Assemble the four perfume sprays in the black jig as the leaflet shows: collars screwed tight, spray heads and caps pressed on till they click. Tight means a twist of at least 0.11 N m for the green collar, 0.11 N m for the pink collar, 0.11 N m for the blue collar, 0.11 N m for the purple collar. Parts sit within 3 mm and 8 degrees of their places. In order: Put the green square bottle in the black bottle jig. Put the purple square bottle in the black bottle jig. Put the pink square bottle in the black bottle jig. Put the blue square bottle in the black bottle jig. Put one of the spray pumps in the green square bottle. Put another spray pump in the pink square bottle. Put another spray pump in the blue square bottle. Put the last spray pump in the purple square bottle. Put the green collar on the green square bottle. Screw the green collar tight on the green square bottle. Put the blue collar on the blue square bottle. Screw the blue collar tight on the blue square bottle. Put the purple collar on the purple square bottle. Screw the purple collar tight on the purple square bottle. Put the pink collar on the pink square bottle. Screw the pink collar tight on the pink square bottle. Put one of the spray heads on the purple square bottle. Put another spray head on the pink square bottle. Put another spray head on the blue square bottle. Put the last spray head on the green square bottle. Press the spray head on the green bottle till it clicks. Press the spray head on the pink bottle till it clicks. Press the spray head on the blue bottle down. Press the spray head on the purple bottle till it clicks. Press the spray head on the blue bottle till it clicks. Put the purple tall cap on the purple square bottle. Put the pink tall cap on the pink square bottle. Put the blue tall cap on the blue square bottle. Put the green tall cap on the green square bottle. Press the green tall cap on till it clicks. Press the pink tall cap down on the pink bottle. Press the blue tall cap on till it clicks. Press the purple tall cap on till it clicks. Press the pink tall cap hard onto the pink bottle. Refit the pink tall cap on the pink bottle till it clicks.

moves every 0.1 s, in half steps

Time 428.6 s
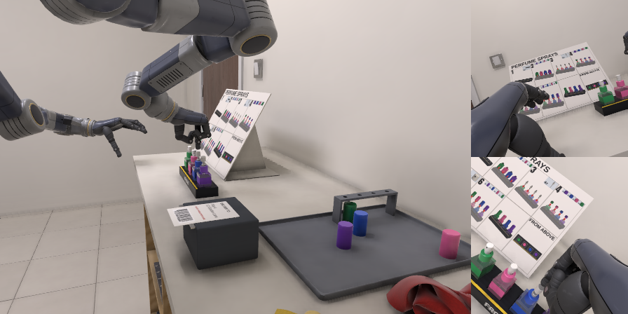C514 R472550469521594527578467554000t521544580i517547624m506544574r490540566l478539560e504479410 L408559523573566484433566468096t515512623i521394624m504394625r487393622l472396602e360531452

R500512496
R499510497
R499510497i500502501
R499510497
R499512497i499502501
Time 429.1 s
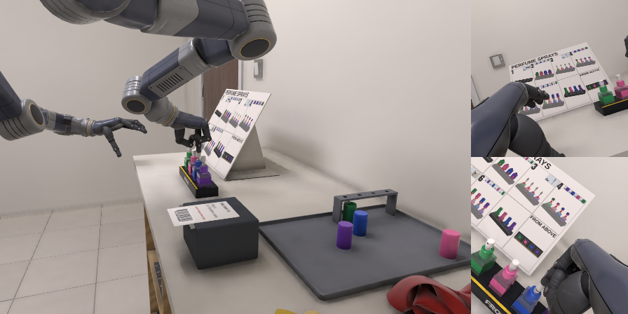C514 R473553469522594527578467554000t521544580i517548625m506544574r490540566l478539560e504481410 L408559523573566484433566468096t515512623i521394624m504394625r487393622l472396602e360531452

R499514497
R499516497i500499500
R499518497
R497520496i500497499
Ri500497499
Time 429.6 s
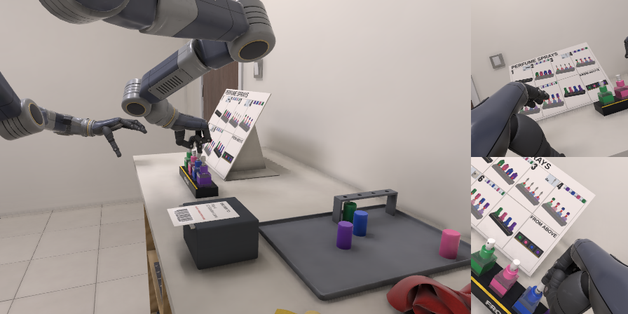C514 R473553469522593528577466553000t521544580i517550625m506544574r490540566l478539560e504482410 L407559523573566484433567468096t515512623i521394624m504394625r487393622l472396602e360530452

Ri500496499
hold
Ri501495498
R498518495
hold
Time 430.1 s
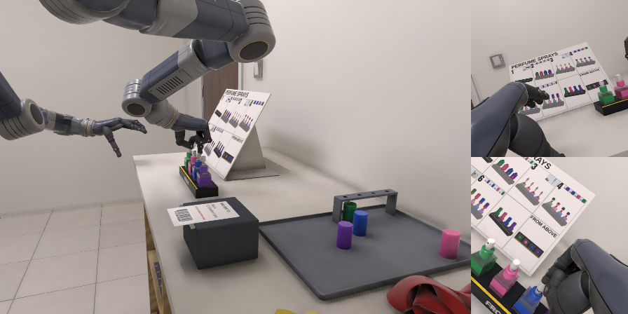C514 R473554469522593528577465553000t521544580i517550625m506544574r490540566l478539560e504482410 L408559523573566484433566468096t515512623i521394624m504394625r487393622l472396602e360530452

R497516494i501494498
R497506494i501494498
R497492492i501493498e503488499
R503478481e508478493
R511468467e516476482
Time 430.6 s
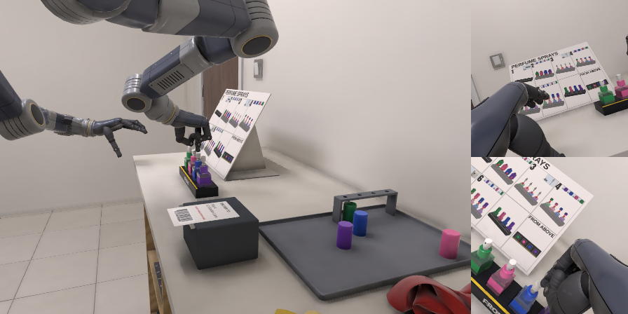C514 R473551467522594527577467554000t521544580i518545623m506544574r490540566l478539560e505479410 L408559524573566484433566467096t515512623i521394624m504394625r487393622l472396602e360530452

R518476448i500502501e526482468
R522490437e526488464
R518506448e517500473
R511516470i499502501e510504485
R505518487
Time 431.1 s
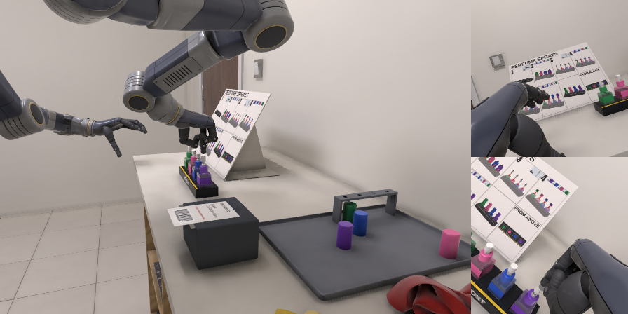C514 R477550455521594527577467554000t521544580i518547624m506544574r490540566l478539560e510477402 L408559523573566484433566468096t515512623i521394624m504394625r487393622l472396602e360530452

R500512496
R499510497
R499508497i500499500
R499510497
R499512497i500499500
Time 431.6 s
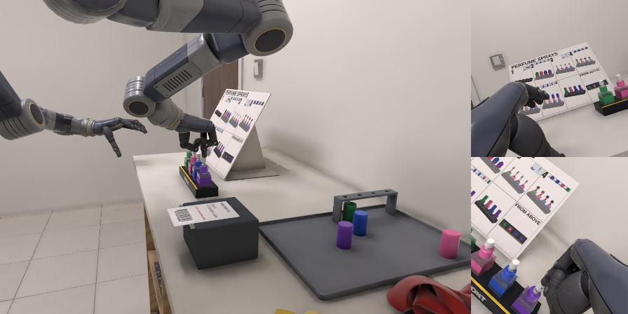C514 R478553455522594527577466554000t521544580i517548625m506544574r490540566l478539560e510479402 L408559523573566484433566468096t515512623i521394624m504394625r487393622l472396602e360530452

R499514497
R499516497
R499516497
R499514497i500499500
R499514497i500498499
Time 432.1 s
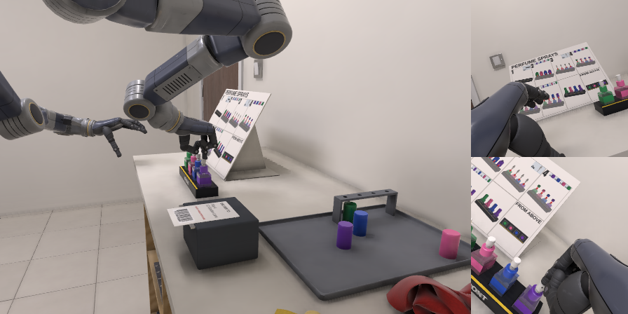C514 R478554455522594528577466553000t521544580i517549625m506544574r490540566l478539560e510480402 L408559523573566484433566468096t515512623i521394624m504394625r487393622l472396602e360530452

hold
hold
Ri500501500
Ri500501500
hold
R497512496
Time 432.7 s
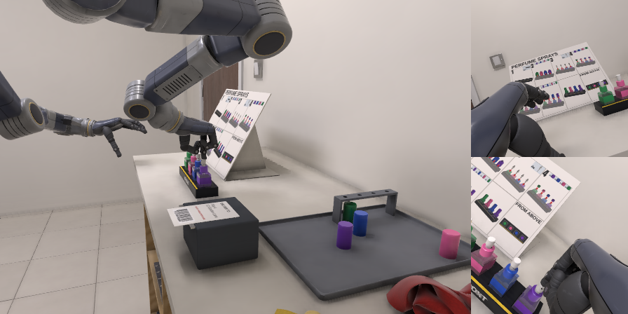C514 R478554455522594528577466553000t521544580i518547624m506544574r490540566l478539560e510480402 L408559523573566484433566468096t515512623i521394624m504394625r487393622l472396602e360530452

R497502496
R496488498e498488504
R494474511e495480509
R488464527
R480474546
